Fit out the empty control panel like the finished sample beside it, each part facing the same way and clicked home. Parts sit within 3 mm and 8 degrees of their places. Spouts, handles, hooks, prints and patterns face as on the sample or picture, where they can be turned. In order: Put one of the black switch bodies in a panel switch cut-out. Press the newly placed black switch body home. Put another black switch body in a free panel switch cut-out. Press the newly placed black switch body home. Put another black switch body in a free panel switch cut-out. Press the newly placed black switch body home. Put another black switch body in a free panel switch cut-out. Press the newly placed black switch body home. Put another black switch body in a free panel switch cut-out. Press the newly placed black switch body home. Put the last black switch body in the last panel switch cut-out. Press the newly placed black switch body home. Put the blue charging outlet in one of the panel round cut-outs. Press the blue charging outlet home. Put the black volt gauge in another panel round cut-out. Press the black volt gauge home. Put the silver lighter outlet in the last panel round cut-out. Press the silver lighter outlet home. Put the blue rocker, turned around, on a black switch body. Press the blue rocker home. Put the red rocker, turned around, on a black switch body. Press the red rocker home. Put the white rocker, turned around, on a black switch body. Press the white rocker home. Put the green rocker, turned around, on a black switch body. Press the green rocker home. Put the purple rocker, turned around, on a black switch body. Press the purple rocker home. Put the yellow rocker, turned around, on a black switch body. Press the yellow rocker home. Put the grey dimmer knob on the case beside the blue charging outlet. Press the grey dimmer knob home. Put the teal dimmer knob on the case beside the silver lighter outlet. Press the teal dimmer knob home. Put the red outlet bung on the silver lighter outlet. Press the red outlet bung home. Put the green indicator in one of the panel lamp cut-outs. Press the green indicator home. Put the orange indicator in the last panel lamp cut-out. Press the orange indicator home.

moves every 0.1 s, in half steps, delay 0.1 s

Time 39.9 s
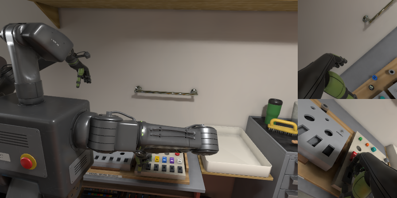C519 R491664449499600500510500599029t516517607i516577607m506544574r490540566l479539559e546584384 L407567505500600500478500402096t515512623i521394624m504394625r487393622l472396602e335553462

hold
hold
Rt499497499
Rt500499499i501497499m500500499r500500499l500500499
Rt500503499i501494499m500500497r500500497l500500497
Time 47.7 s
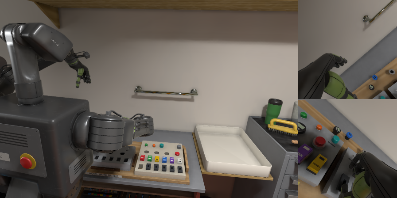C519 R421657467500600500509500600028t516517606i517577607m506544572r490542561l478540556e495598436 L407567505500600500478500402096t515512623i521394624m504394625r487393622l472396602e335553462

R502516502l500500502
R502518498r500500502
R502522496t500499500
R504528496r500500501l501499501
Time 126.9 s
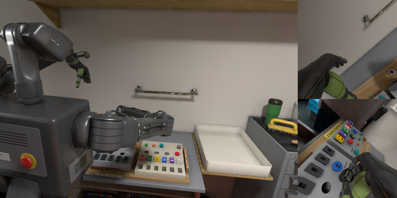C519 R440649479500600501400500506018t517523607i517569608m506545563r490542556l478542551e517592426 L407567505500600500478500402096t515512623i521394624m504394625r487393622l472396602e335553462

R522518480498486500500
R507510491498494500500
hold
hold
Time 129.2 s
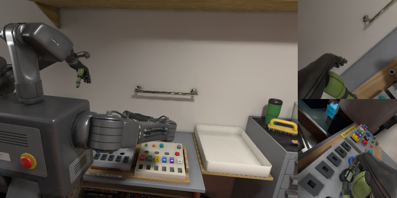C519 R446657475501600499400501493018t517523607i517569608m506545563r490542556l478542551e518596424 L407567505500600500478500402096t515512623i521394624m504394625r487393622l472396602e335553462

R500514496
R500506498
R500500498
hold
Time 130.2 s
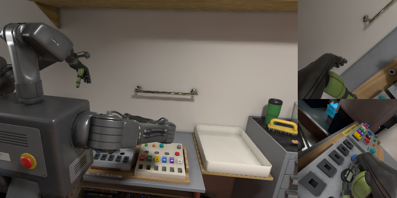C519 R446660474501600499400501493020t516522607i517569608m506545563r490542556l478542551e517598423 L407567505500600500478500402096t515512623i521394624m504394625r487393622l472396602e335553462

hold
Rt500499499i499503500
hold
hold
R500498498
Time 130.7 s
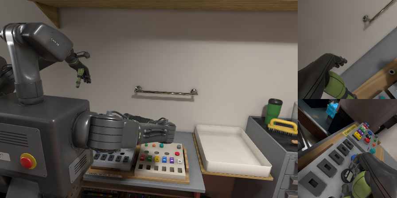C519 R446660474501600499400501493027t516518606i516574607m506545563r490542556l478542551e517598423 L407567505500600500478500402096t515512623i521394624m504394625r487393622l472396602e335553462

R500490498
R500476498
R500472498i500501500m500499504r500499502l500499501
Rt500501500m500500506r500498506l501498505
Rm500500506r500499506l500499504
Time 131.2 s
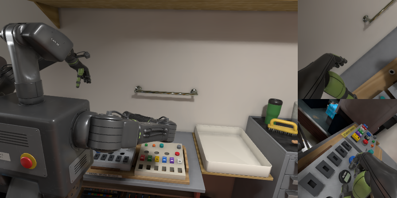C519 R446657474501600499400501492027t516518606i516575607m506545564r490542557l478542551e518596423 L407567505500600500478500402096t515512623i521394624m504394625r487393622l472396602e335553462

Rm500500506l501498504
Rm500499505r500500502l501498503
R492496497501500506500i500499500r500500502l501499503e498498502
R476492496501500514500r500500502
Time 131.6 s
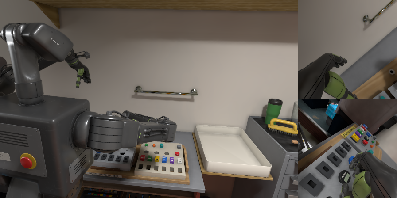C519 R446656474501600499400501493026t516519606i516575607m506544572r490540563l479539556e518596423 L407567505500600500478500402096t515512623i521394624m504394625r487393622l472396602e335553462

R472494496501500516500m500500501r500500502
R480502496501500514500r500500502l500500501
R490510497501500508500l500500501
R496516496
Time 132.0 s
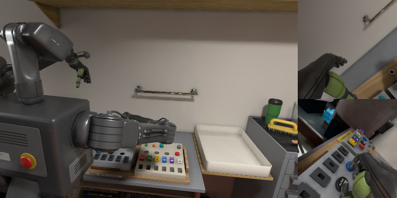C519 R441656474491600499401491493025t516519606i516575607m506543574r490540565l479539558e518598423 L407567505500600500478500402096t515512623i521394624m504394625r487393622l472396602e335553462

R498518496
R499524494
R498528494
R498530494
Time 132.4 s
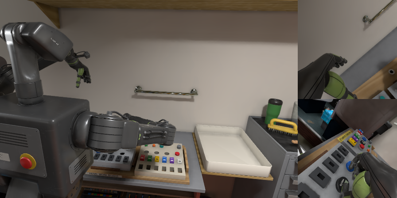C519 R441657474490599500401490493024t516520606i516575607m506544574r490540566l479539559e517599423 L407567504500600500478500402096t515512623i521394624m504394625r487393622l472396602e335553462

R498532494t501498501
hold
Rt500497502
hold
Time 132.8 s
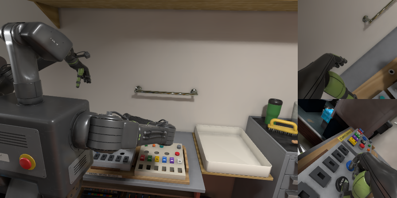C519 R441657474491600501401491493024t517521605i516575607m506544574r490540566l479539559e517599423 L407567504500600500478500402096t515512623i521394624m504394625r487393622l472396602e335553462

Rt499496502
R497520490
R497498492t499496502
R499484512496506502500t500497502
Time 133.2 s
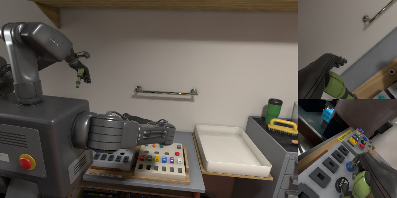C519 R441657474491600500401491493025t516519606i516574607m506544574r490540566l479539559e517599423 L407567505500600500478500402096t515512623i521394624m504394625r487393622l472396602e335553462

R502476544498520500500
R504478574498534496500t500501499e474480530
R506488600498544494500t500502499e459478540
R505498612499548492500e444482545
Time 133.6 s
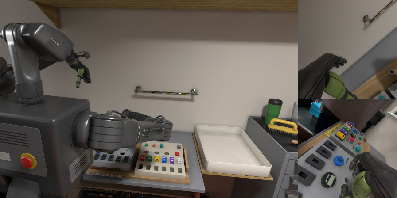C519 R441654487493600499401493511027t516517607i516574607m506544574r490540566l479539559e514597426 L407567505500600500478500402096t515512623i521394624m504394625r487393622l472396602e335553462

R505508610501546490500
R505516588501538492500
R504526552501524494500
R504524520
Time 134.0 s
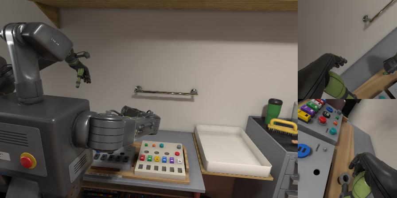C519 R442657508499600499409499541026t516518607i516575607m506544574r490540566l479539559e502594435 L407567505500600500478500402096t515512623i521394624m504394625r487393622l472396602e335552462

hold
R502500498502502500500
R500498498
hold
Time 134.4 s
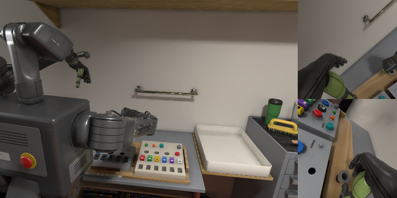C519 R442659510499600500410500543026t516518607i516574607m506544574r490540566l479539559e499595436 L407567505500600500478500402096t515512623i521394624m504394625r487393622l472396602e334552462

R500504498
R500514496
R500520496
R502518498
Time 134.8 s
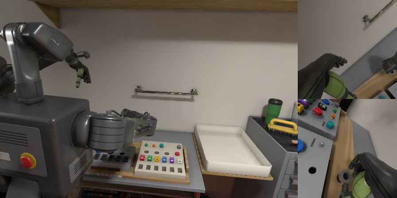C519 R442662510500600500410500543026t516518607i516574607m506544574r490540566l479539559e498596435 L407567505500600500478500402096t515512623i521394624m504394625r487393622l472396602e335552462

R502514498
hold
hold
hold
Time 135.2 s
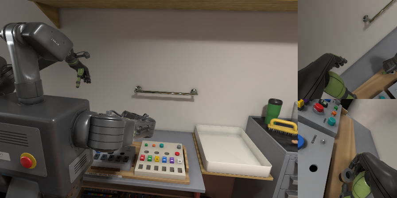C519 R442665510499600500410500543026t516518607i516574607m506544574r490540566l479539559e496598435 L407567505500600500478500402096t515512623i521394624m504394625r487393622l472396602e335553462

hold
hold
R502496496
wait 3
Rt501505500i501495501
hold
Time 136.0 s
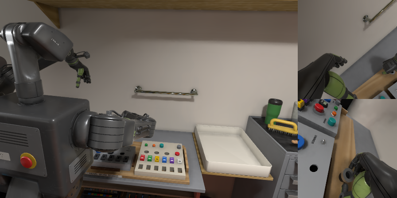C519 R442664510500600500410500543026t516519607i516574607m506544574r490540566l479539559e497598435 L407567505500600500478500402096t515512623i521394624m504394625r487393622l472396602e335553462

Ri501495500
Rt500500499
Ri500497498m500500499
Rt500502499i501495498m500500497r500500497l500501498
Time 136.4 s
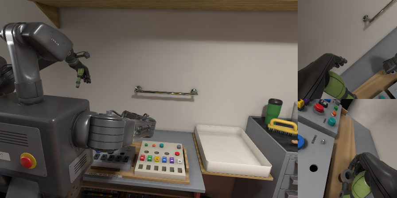C519 R442664510500600500410500543020t517522606i517570608m506544574r490540566l479539559e497598435 L407567505500600500478500402096t515512623i521394624m504394625r487393622l472396602e335553462

Rt500506499i501494498l501500497
Rm500500497r500500497l501501497
Rt501507498i501493498m500500497r500500497l501501498
Ri501492498m500500497l500500498
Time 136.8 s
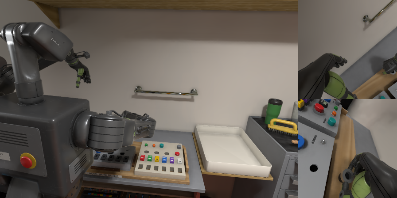C519 R442664510500600500410500543019t517523607i518568607m506544571r490540563l479540556e497598435 L407567505500600500478500402096t515512623i521394624m504394625r487393622l472396602e335553462

Rm500500497r500500497l500500498
Rt500506498m500500497l500500498
Rm500500497r500500497l500501498
hold
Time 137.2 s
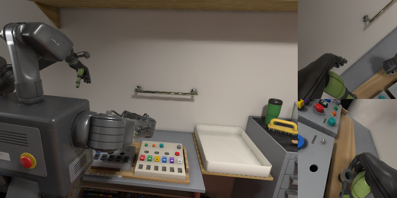C519 R442664510499600500410500543018t518523607i517568608m506544567r491540559l479540553e497598435 L407567505500600500478500402096t515512623i521394624m504394625r487393622l472396602e334553462

R500494498m500500497r499501498l500501498
R500490498
R500484496
R503470494m500501499r500501499l500501499
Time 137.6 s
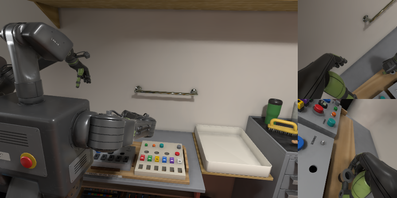C519 R442663510499600500410500543018t518523607i517569608m506544563r490541557l479541551e497598435 L407567505500600500478500402096t515512623i521394624m504394625r487393622l472396602e334553462

R505448488
R517434468e555464487
R535434437t499506498r500501499e587460467
R551454409e600472445
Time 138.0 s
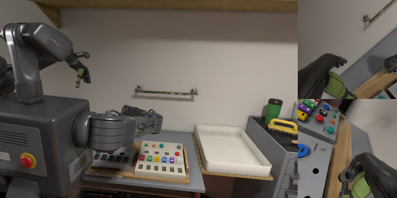C519 R445652505500600500410500543018t518523607i517569608m506545563r490542556l478542551e504593434 L407567505500600500478500402096t515512623i521394624m504394625r487393622l472396602e334553462

R559478395e597482432
R559496393
R556504397
R545512414
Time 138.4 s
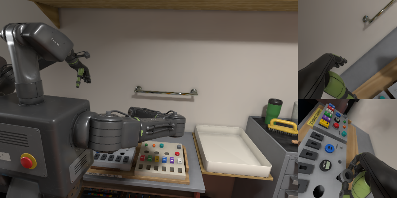C519 R458648484500600501410499544018t517523607i517569608m506545563r490543556l478542551e526588420 L407567505500600500478500402096t515512623i521394624m504394625r487393622l472396602e335553462

R529518443
R515516469
R505508488
hold
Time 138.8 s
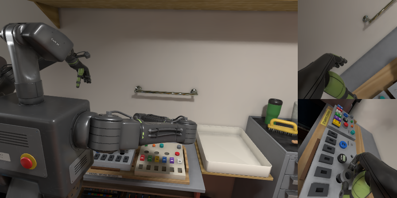C519 R464652473499600500410499543018t517523607i517569608m506545563r490543556l478542551e535588408 L407567505500600500478500402096t515512623i521394624m504394625r487393622l472396602e335553462

hold
hold
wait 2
R498498498
R496498498
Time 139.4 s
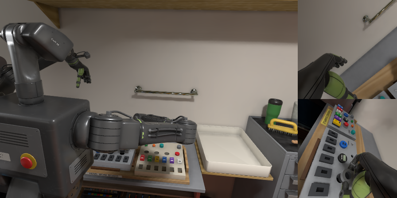C519 R464652473499600500410500543018t517523607i517569608m506545563r490543556l478542551e535588408 L407567505500600500478500402096t515512623i521394624m504394625r487393622l472396602e335553462

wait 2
R500498498
hold
R500504498
R500510498
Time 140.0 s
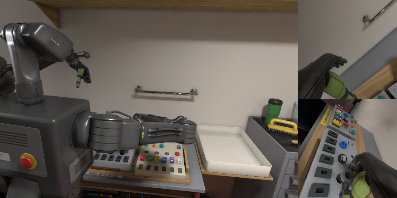C519 R463652473499600500410500543018t517523607i517569608m506545563r490543556l478542551e535588408 L407567505500600500478500402096t515512623i521394624m504394625r487393622l472396602e335553462

R498512498
R498510500
R500508498
R500506498
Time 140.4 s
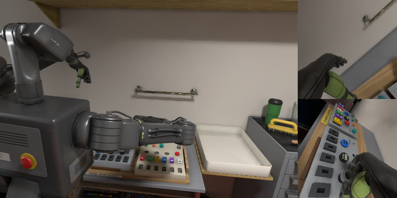C519 R463655473499600500410500543018t517523607i517568608m506545563r490543556l478542551e534590409 L407567505500600500478500402096t515512623i521394624m504394625r487393622l472396602e335553462

R500506498
hold
hold
hold
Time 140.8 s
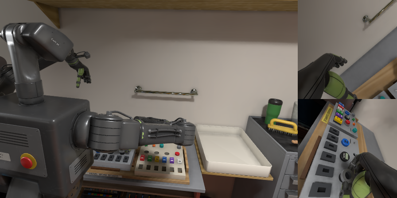C519 R463656473499600500410500543018t517523607i517568608m506545563r490543556l478542551e534590408 L407567505500600500478500402096t515512623i521394624m504394625r487393622l472396602e335553462

R498506498
R498516498
R500518498
R500514498
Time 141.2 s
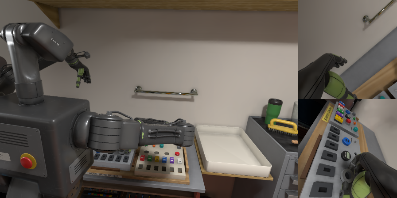C519 R463659473499600500410500543018t517523607i517568608m506545563r490543556l478542551e534591409 L407567505500600500478500402096t515512623i521394624m504394625r487393622l472396602e335553462

hold
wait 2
Rt500503499i501496499
Rt501500500i500499500
Rt500498500i500502500
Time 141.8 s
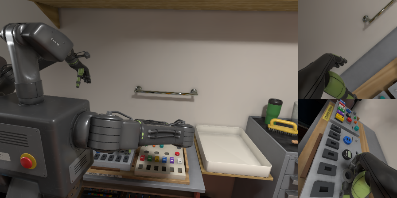C519 R463660473499600500410500543019t517523607i518569608m506545563r490543556l478542551e533592409 L407567505500600500478500402096t515512623i521394624m504394625r487393622l472396602e335553462

Rt499495501i499504500
Rt499496500
Ri499503500m500500501r500500501
Rt500500499m500500502l500499501
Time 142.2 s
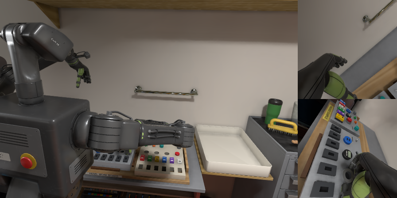C519 R463660473499600500410500543025t517519607i516573608m506545563r490542556l478542551e533592409 L407567505500600500478500402096t515512623i521394624m504394625r487393622l472396602e335553462

Ri500502500r500499501
Ri500502500
hold
R500488498
R500474496
R500472496m500499504r500500503l500500501
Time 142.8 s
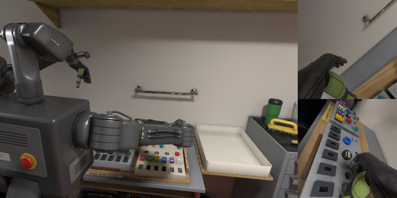C519 R464659473499600500410500543026t517519607i516575608m506545565r490542557l478541552e534592408 L407567505500600500478500402096t515512623i521394624m504394625r487393622l472396602e335553462

Ri500499500m500499506r500499504l501499505
Rt500501500m500500506
R500498498m500500505r500498504l500499502
Rm500500504l500500502
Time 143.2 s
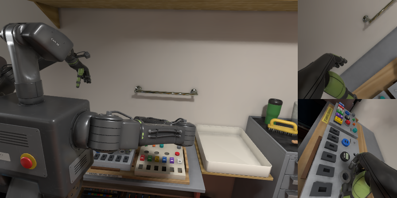C519 R464656473499600500410500543025t517519606i516574608m506544571r490541561l479540556e534591408 L407567505500600500478500402096t515512623i521394624m504394625r487393622l472396602e335553462

Rt501509500i501495500r500500504l501499504
Rr500501503
R500500496i501495500
R500502496t499500500i500495500
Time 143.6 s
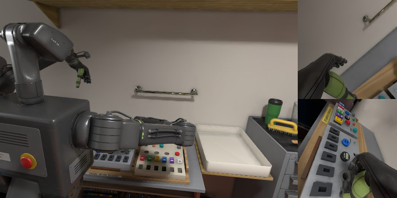C519 R464656473499600500410500543015t518527607i517570608m506544574r490540566l479539560e534591408 L407567505500600500478500402096t515512623i521394624m504394625r487393622l472396602e335553462

R500502498t500499500
R498502500t500499500
R498506498t500498499i500498499
R502512496t500502499i501496499m500500499r500500499l500500499
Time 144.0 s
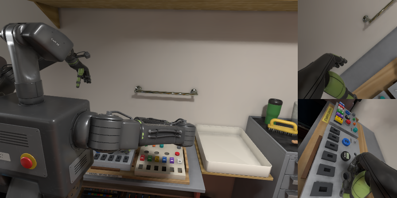C519 R464657473499600500410499543013t517527607i517566608m506544574r490540566l479539560e534591408 L407567505500600500478500402096t515512623i521394624m504394625r487393622l472396602e335553462

R504516496t500501500i500499500m500500501r499500500e498502502
R503520494t500504500i500497500m500500499r500500499
R503524494t501506499i501496499m500500497r500500497l500500497
R503528494t501506499i501495499l501500497
